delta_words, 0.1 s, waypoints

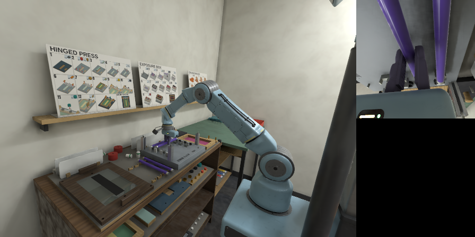R -55 375 973, 0 100 -1, -82 0 57, 14. Base. Camera 1254, 1 21 98, 100 -6 0

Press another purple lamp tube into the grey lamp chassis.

R down 8 ccw 1 close 14 B500501500
